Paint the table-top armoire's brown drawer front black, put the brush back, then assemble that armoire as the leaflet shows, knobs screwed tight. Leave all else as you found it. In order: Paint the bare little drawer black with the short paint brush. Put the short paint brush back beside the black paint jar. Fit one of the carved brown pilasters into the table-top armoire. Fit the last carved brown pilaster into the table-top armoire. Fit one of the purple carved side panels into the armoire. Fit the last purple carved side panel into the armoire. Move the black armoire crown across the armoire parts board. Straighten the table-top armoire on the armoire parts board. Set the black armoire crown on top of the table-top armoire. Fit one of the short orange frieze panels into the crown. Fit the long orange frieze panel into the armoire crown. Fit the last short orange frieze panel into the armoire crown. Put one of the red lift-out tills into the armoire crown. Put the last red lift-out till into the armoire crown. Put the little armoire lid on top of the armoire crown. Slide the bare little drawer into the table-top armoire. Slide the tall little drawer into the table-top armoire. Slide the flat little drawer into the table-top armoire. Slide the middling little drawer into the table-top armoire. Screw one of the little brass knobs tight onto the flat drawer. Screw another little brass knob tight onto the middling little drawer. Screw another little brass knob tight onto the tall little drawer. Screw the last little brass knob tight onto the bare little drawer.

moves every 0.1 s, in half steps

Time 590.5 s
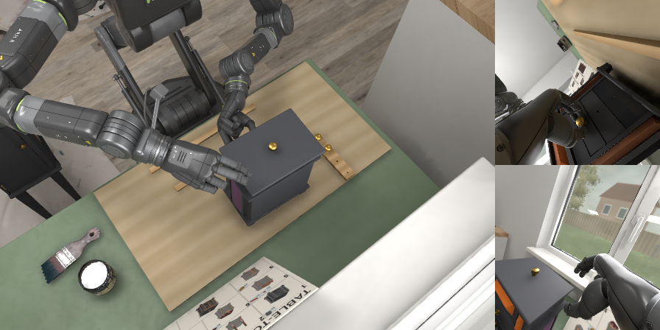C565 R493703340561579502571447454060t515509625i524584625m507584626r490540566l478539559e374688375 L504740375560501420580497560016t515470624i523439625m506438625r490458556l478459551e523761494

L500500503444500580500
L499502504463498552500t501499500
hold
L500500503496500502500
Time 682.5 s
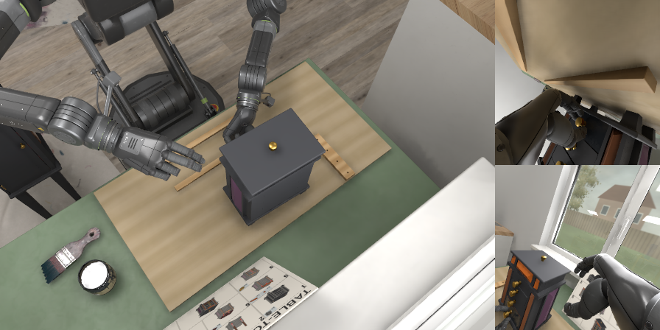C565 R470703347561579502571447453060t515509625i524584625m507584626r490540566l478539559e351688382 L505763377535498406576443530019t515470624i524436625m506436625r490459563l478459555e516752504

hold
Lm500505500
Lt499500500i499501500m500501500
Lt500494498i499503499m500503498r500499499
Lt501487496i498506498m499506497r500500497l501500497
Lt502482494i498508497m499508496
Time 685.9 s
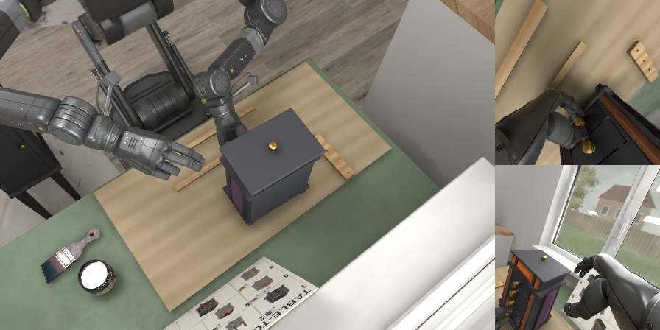C565 R470703347561579502571447454060t515509625i524584625m507584626r490540566l478539559e351688382 L505762376542517411506401484018t515470624i524437625m506437625r490459557l478459552e514737479

L501502506438502591500m500499500r500501505l501502506
L501502506438500591500r500500504l500501503
L499502504440500592500r500500502
L500502503442502586500r500500502l500500502e490544573
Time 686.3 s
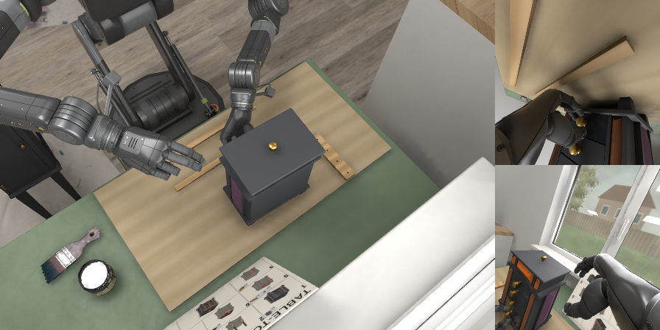C565 R470703347561579502571447454060t515509625i524584625m507584626r490540566l478539559e351688382 L504762376535503407565428522019t514470624i524436625m506436625r490460562l478460556e517748498

L504502505462500554500t501500500r500500502
L504500505484500521500r500500502
L499498502r500500502l501500501
Lr500500502l501500501
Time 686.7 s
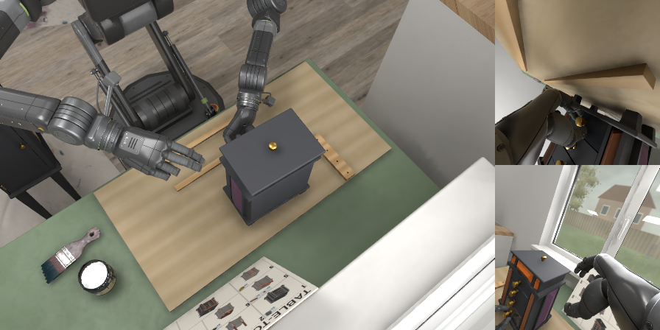C565 R470703347561579502571447453060t515509625i524584625m507584626r490540566l478539559e351688382 L505762376535498406576442530019t515470624i524436625m506436625r490460564l478460558e516752504

hold
Lt500495500i500505500m500505500l500501502
Lr500500501l500501501
Li500505500m500505500
Lt500501500i499503500m500501500
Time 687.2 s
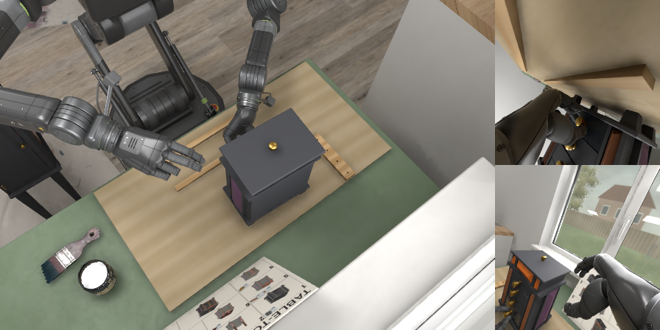C565 R470703347561579502571447454060t515509625i524584625m507584626r490540566l478539559e351688382 L505763377535498406576442530014t515469625i524441626m506440626r490460566l478461559e516751504

Lt500493498i499503499m500503498r500500499
Lt501486496i498506498m500506497r500500497l501500498
Lt502480493i498507497m500508496
Lt502482494i499507497r500500497l501499497
L499498502512500481500t502482494i499508497m499509496r500500497
L497496500536500447500l501500497
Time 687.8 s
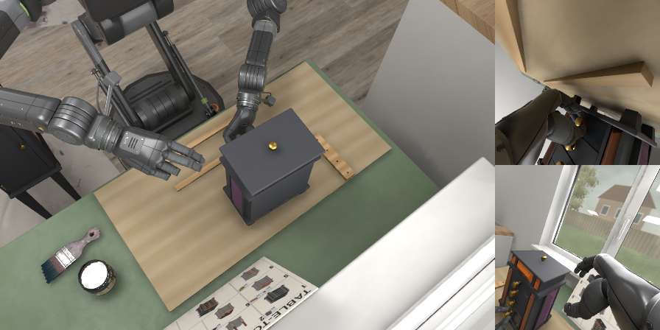C565 R470703347561579502571447454060t515509625i524584625m507584626r490540566l478539559e351688382 L505762376535499406573438528011t515467624i524441625m507440625r490460562l479460556e516751503

L497496500553500420500r500500497l500500498
L500494503559500409500
L500494503560500408500m500508497r500499497l500500498
L500496500560498408500e476444399
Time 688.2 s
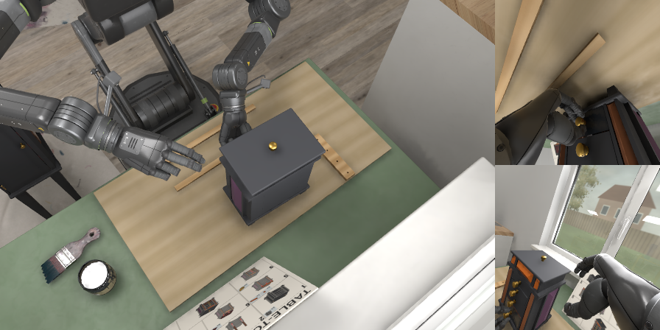C565 R470703347561579502571447453060t515509625i524584625m507584626r490540566l478539559e351688382 L504762376538513408521402495011t516467624i524441625m506441625r490460560l479460554e517741487

L500496500562498409500t501482494r500499497l500499498
L497496500563498407500
L497498500560498408500
L497498500560498408500r500499499l500499499
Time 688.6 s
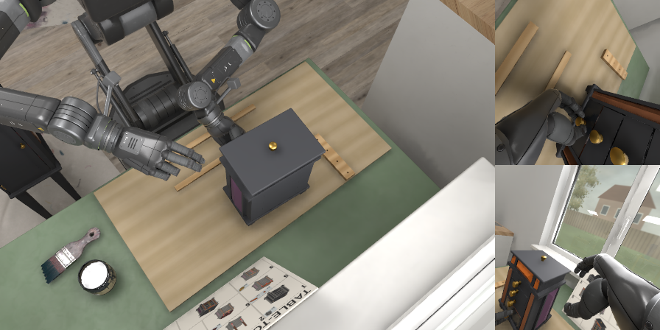C565 R470703347561579502571447453060t515509625i524584625m507584626r490540566l478539559e351688382 L504762376551520416459421456011t516467624i524441625m506441625r490459557l478460552e507731468

L499500502561500410500
L500500500561500410500e408492450
L500498500547498428500t500482494m500507497r499499499l500499499e421510472
L500498503523498463500
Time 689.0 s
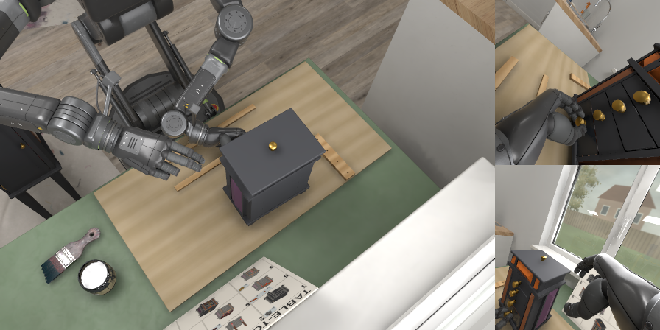C565 R470703347561579502571447454060t515509625i524584625m507584626r490540566l478539559e351688382 L504762376563517424427480435011t515467624i524441625m506441625r490458556l478459551e491728458

hold
hold
L500496503500500500500
Lt501487496i499506498m499506497
Lt500495499i500502499m500502499
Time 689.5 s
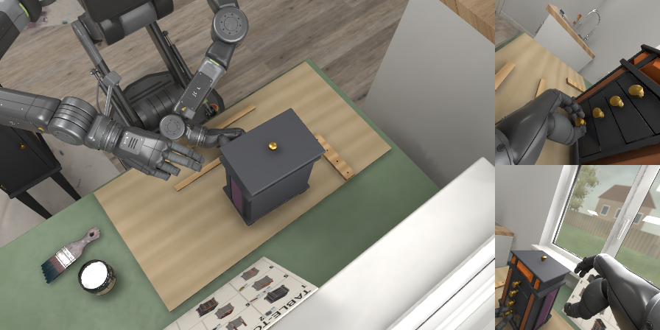C565 R470703347561579502571447454060t515509625i524584625m507584626r490540566l478539559e351688382 L504762376564516425426485434011t515467624i524441625m506441625r489457556l478458551e490729458

L500498503495500506500t500501500i500499500m500499500
L502498504477500537500t500501500i500499500
L505498504454500570500t500502500i500498500m500498500
L506496505442500586500t500502500i500498500m500498500e580504543
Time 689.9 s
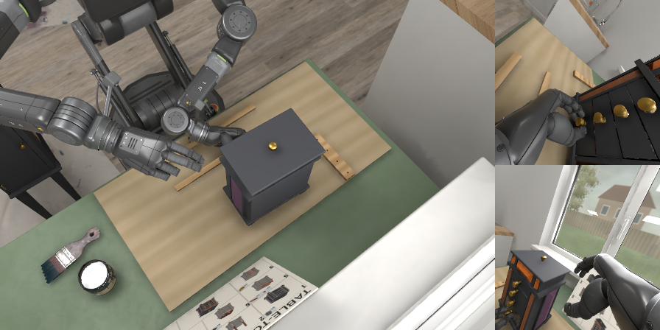C565 R470703347561579502571447454060t515509625i524584625m507584626r490540566l478539559e351688382 L504762376559520422434457439015t515469625i524439625m506439626r489457556l478458551e497729461

L505496506441500591500t500502500i500497500m500498500e582510555
L504496505440500592500i500498500
L502500504441500591500m500498500r500501502l501501502
L502500504440500592500t501500500i499500500m500499500r500501503l500501503
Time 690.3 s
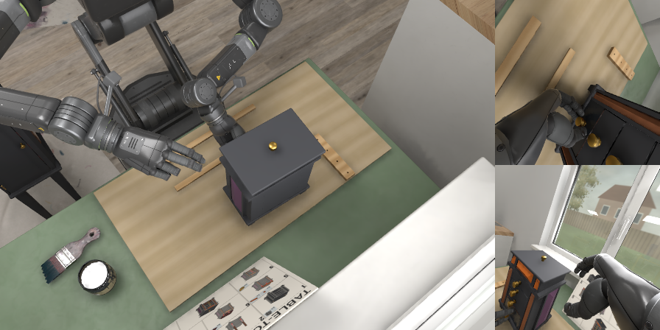C565 R470703347561579502571447454060t515509625i524584625m507584626r490540566l478539559e351688382 L505762376546520413482407469019t515471625i524437625m506437626r490458556l478458551e512734475

L502500504441500591500i499500500r500500505l500502504
L504502505438500591500r500500505l501502506
L501504506438502591500r500501503
L499506504438502591500r500500502l500500503e495558592
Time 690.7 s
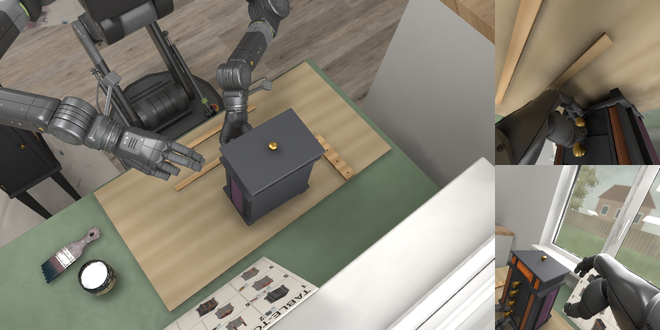C565 R470703347561579502571447454060t515509625i524584625m507584626r490540566l478539559e351688382 L505762376537509407546412510019t515471625i523437625m506436626r490459562l478461557e518746494

L499502504443502585500r500500502l500500502
L502502504462500554500t500499500r500500502
Lr500500502
hold
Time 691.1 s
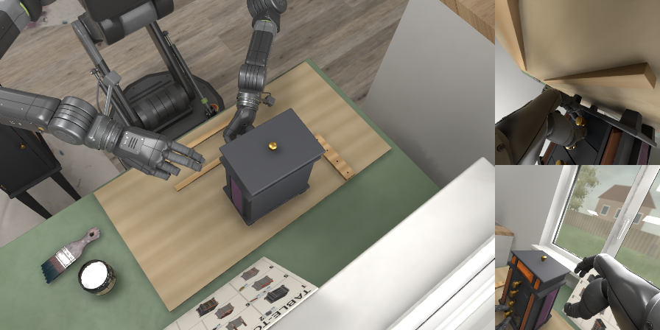C565 R470703347561579502571447454060t515509625i524584625m507584626r490540566l478539559e351688382 L505762376536498407576442530019t515470625i523437625m506436626r490459564l478461559e516751504

Lr500500501
Lr500501501
Lt500494500i500504500m500506500r500501502
hold
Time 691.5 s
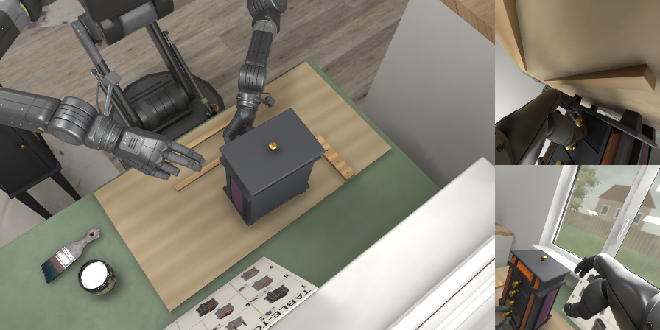C565 R470703347561579502571447453060t515509625i524584625m507584626r490540566l478539559e351688382 L505762376535498406576442530015t515469625i524438625m506439626r490460566l478461559e517751504

Lt500496499i500504500m500506499
Lt500497499i500501500m500502499
Lt500490497i499503499m500504498r500500499
Lt501483495i499506498m499507497r500500497l501500497
Lt502480493i499507497m499508496
Li499507497m499509496r500500497
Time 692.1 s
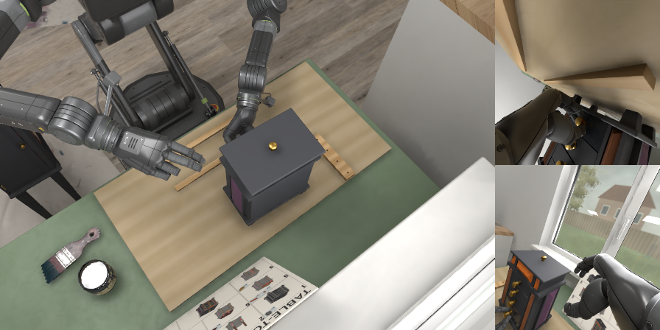C565 R470703347561579502571447454060t515509625i524584625m507584626r490540566l478539559e351688382 L505762376535498406576442530011t515466624i524440625m506441625r490460564l479461557e517751504

L499498502513500482500i499508497r500500497l501499498
L499498502536500447500t502482494l501499498
L499496502553500420500r500500497l501499498
L499496502559500409500r500500497l500500498e500452414
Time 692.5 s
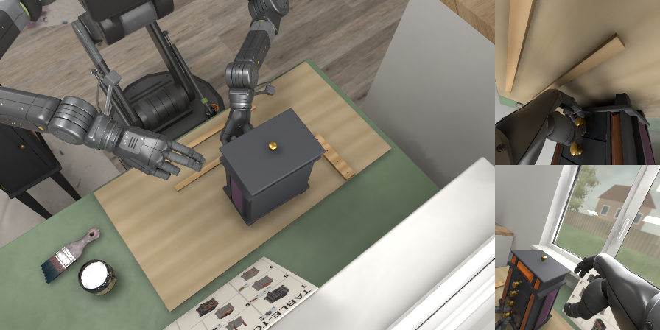C565 R470703347561579502571447454060t515509625i524584625m507584626r490540566l478539559e351688382 L505762376536507407546412511010t515466624i524441625m506441625r490460561l479460554e518747497

L499496502561500406500
L499496502563498407500r500499497l500500498
L499496502563498407500
L499496502562498409500
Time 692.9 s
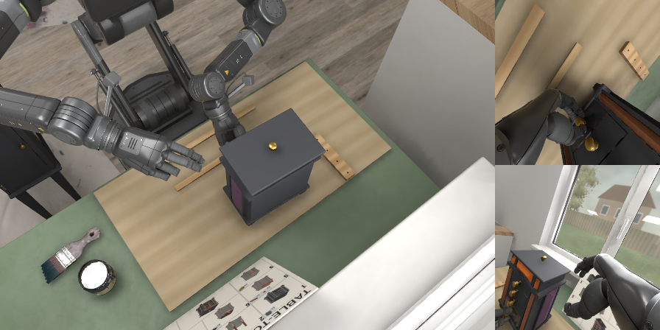C565 R470703347561579502571447453060t515509625i524584625m507584626r490540566l478539559e351688382 L504762376545519413481407469010t516467624i524441625m506441625r490459558l479460552e514736477

L500498500562500409500r500499498l500499499
L497498500560500408500
L497500500560498408500
L498500499559498409500t500482494r500498499e406494449
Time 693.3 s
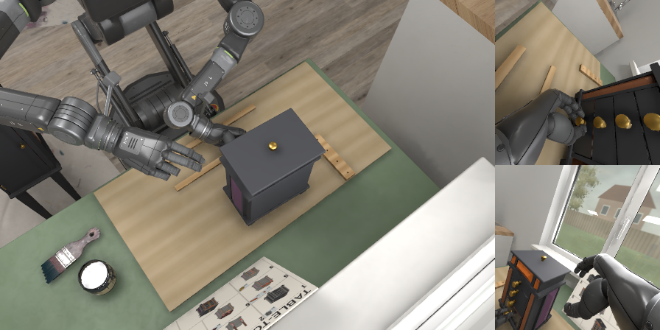C565 R470703347561579502571447454060t515509625i524584625m507584626r490540566l478539559e351688382 L504762376559519422433458439010t516466624i524440625m506442625r490458556l478459551e499727461

L499498502546498430500e423512472
L500496503525498464500
hold
hold
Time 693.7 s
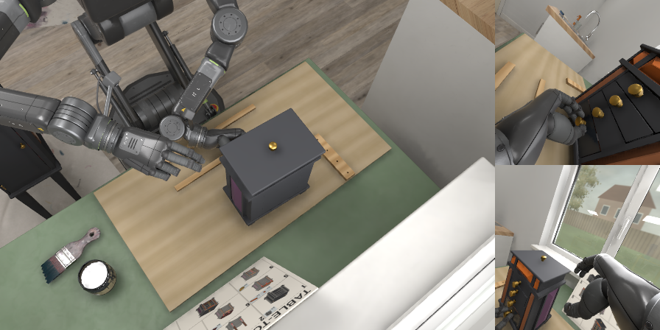C565 R470703347561579502571447454060t515509625i524584625m507584626r490540566l478539559e351688382 L504762376564517425426486434010t515466624i524441625m506441625r490457556l478459551e489729458

hold
L500498503t500486496i499505499m500506498
L500498503494500508500t500495499i499502500m500502500
L502498504474500538500t500501500i500499500m500499500
L504498505454500571500t500501500
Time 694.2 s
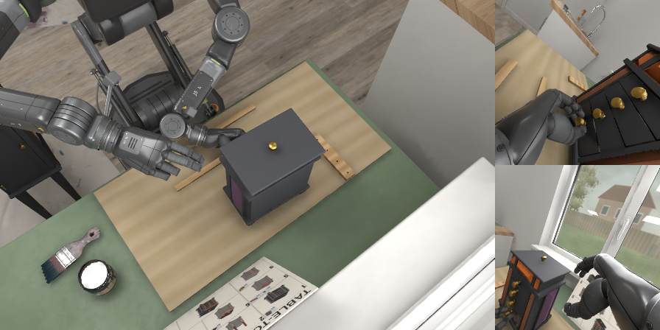C565 R470703347561579502571447454060t515509625i524584625m507584626r490540566l478539559e351688382 L504762376562518424429473435012t515467625i524440625m506440626r490457556l478459551e492729459

L506496505443500588500t500502499i500498499m500498499e583504546
L506496505441500591500t500502500i500498500m500498500e582512557
L504496505438500591500i500497500m500497500e575526570
L501500506438500591500t501501500i500499500
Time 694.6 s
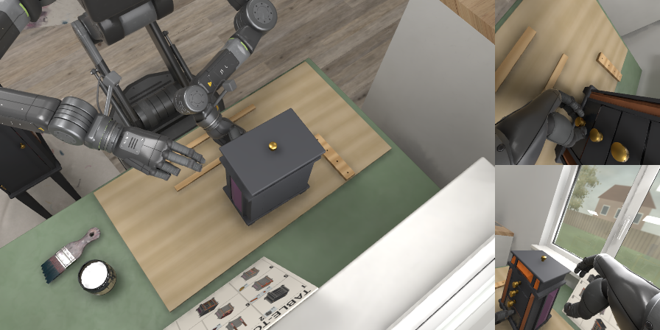C565 R470703347561579502571447454060t515509625i524584625m507584626r490540566l478539559e351688382 L505762376550521416467415459018t515470625i524437625m506438626r490457556l478459551e509732470

L502500504440502592500m500498500r500502502l500501502
L502500504441502591500r500503504l500501503
L502502504438500591500i500500501m501499500r500502507
L499504504438500591500t499500500i500499501r500501505l501501505e506562598
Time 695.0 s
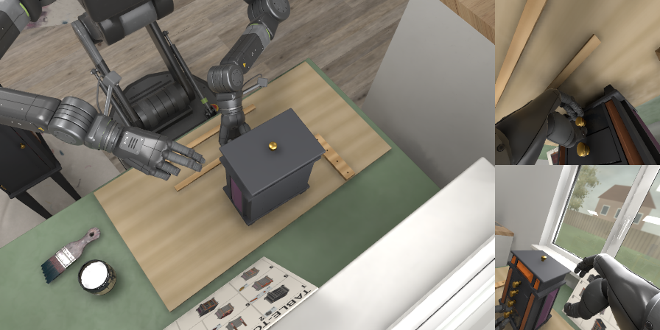C565 R470703347561579502571447454060t515509625i524584625m507584626r490540566l478539559e351688382 L505762376539512409530405500019t516471624i524437625m506436626r490459560l478460554e517743489

L499504504438502591500
L501502506443502585500r500500502l501501504
L504500505462500554500t500499500r500500502l500500502
L503500502483500522500
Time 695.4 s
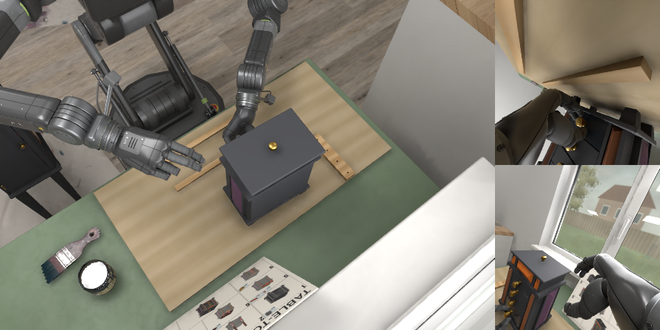C565 R470703347561579502571447454060t515509625i524584625m507584626r490540566l478539559e351688382 L505762376536499407575441529020t515471624i524436626m507436625r490460564l479461558e517751504

Lr500500502l500500501
hold
hold
Lt500495500i500506500m500505500
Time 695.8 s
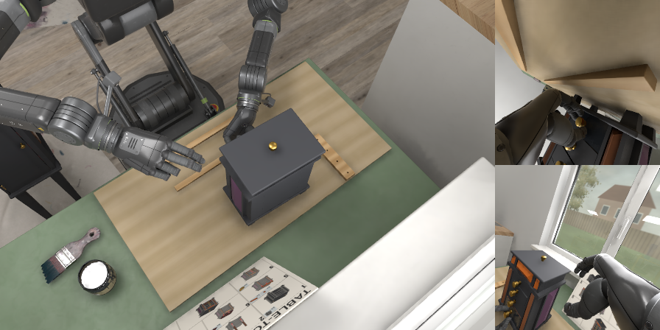C565 R470703347561579502571447453060t515509625i524584625m507584626r490540566l478539559e351688382 L505762376535498406576443530019t515470625i524436626m507436625r490460566l479461559e517751504

hold
Lt500497500i500506500m500506500
L500498503i499502499m500501499
Lt501491497i499504498m500503498
Lt502484495i498507497m499506497r500500497l500500497
Lt502480493i498509497m499508496l501500497
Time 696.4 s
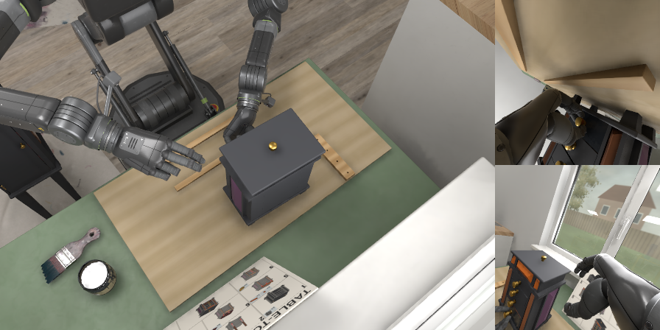C565 R470703347561579502571447453060t515509625i524584625m507584626r490540566l478539559e351688382 L505762376535498406576443530012t515467624i524441625m507440625r490460565l479461559e517751504

Lt502482494
L498498503513500480500r500500497l501499498
L496496502537500445500m500508497l500500498e497486460
L497494500553500420500i499509497r500500497l500500498
